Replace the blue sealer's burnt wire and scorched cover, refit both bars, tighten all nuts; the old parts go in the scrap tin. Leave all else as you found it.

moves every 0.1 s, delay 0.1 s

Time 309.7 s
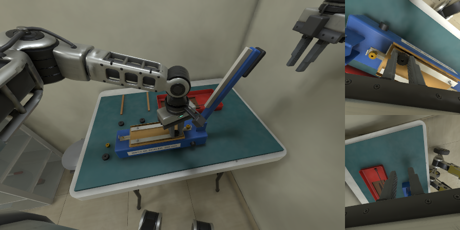C547 R587549342500600500520500402024e604505272 L501603321500600500404500471022e431531316 E509547

L500500501501557500500
L500500501500557500500e500498500
L500500501500557500500
L500500501501557500500
L500500501501557500500
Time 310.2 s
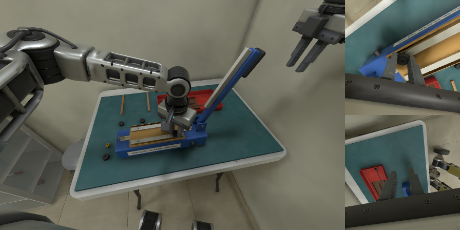C547 R587550342500600500520500402024e604505272 L501603321500600500422500562022e431531316 E509547

L500500501500545500500e501498500
L500500501500522500500
hold
hold
L500500500500500500511
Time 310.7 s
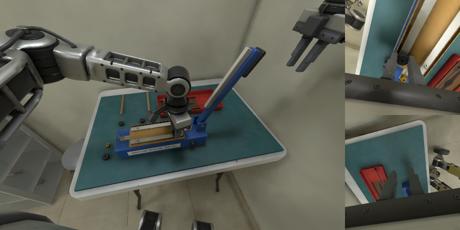C547 R587549342500600500519500402024e604505272 L501603321500600500463500593022e431531316 E509547

hold
hold
hold
L500500500500496500500
L500500500500476500500
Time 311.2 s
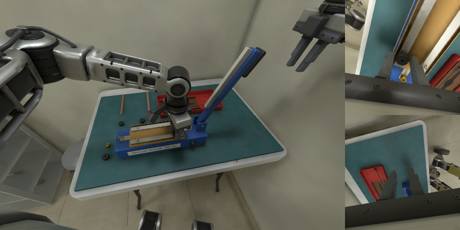C547 R587549342500600500520500402024e604505272 L501603321500600500461500592033e431531316 E509547

L500500500500455500500
L500500500500446500500e500500500
L500500500500444500500
L500500500500444500500
L500501500500444500500e501499500
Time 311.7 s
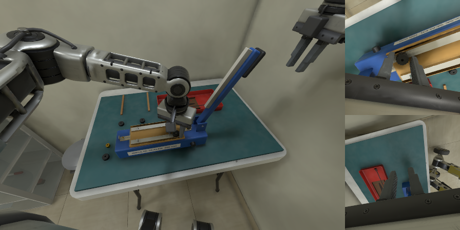C547 R587550342500600500520500402024e604505272 L501603321500600500405500531033e431531316 E509547

L500500500500444500500
L500500500500443500500
L500500500500443500500e500499500
L500500500500444500500
L500500500500444500500
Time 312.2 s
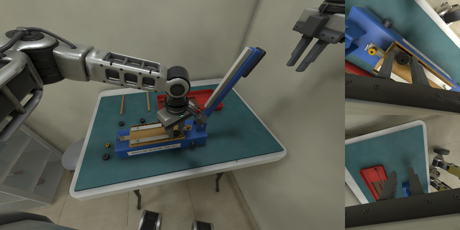C547 R587549342500600500520500402024e604505272 L501603321500600500434500425033e431531316 E509547

L500500500500444500500
L500500500500444500500e501498500
L500500499500444500500
L500500500500444500500
L500500500499443500500
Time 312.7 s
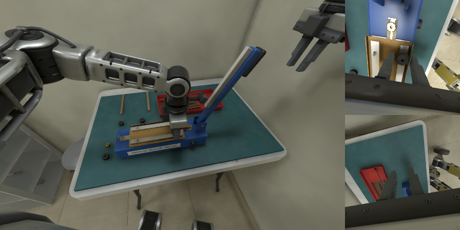C547 R587549342500600500519500402024e604504272 L501603321500600500532500405033e431531316 E509547

L500500500499443500500e500498500
L500500500500444500500
L501500500500444500500
L500500500500444500500
L500500500500444500500e500500500
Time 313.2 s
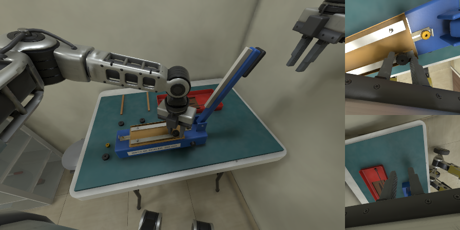C547 R587549342500600500520500402024e604505272 L501603321500600500598500482033e431532316 E509547

L500500500500444500500
L500500500500444500500
L500500500500443500500e501500500
L500500500500443500500
L500500500500448500500
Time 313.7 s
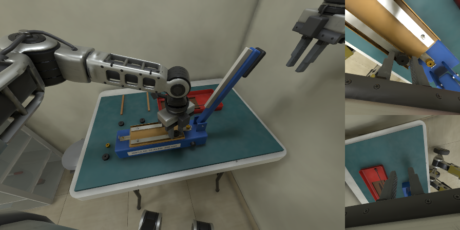C547 R587550342500600500519500402024e604505272 L501603321500600500564500577033e431532316 E509547

L500500500500468500500
L500500500500488500500
Le501496500
hold
hold
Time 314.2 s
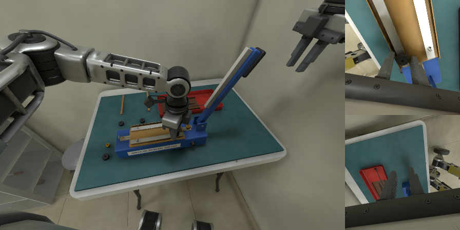C547 R587550342500600500520500402024e604505272 L501603321500600500539500592033e431532316 E509547

L500500500500501500467
hold
hold
hold
L500500500500504500500
